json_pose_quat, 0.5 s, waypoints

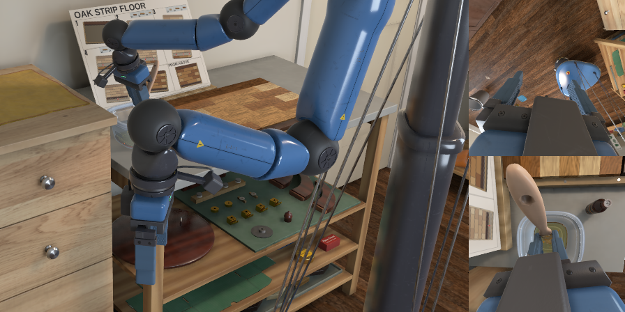R 563 -374 914, -22 -33 -92, -83 56 -1, 22. L 381 457 1008, 0 0 -100, 0 -100 0, 94. Base. Camera 232 1308 1626, 4 -89 -45, -99 -7 7
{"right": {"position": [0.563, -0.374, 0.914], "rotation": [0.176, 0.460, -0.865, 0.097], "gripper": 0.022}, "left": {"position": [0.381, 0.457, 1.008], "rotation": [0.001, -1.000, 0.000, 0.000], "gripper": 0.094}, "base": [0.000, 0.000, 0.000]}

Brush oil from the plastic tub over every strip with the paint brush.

{"right": {"position": [0.543, -0.412, 1.004], "rotation": [0.178, 0.459, -0.865, 0.097], "gripper": 0.000}, "left": {"position": [0.381, 0.457, 1.009]}, "base": [0.000, 0.001, 0.000]}
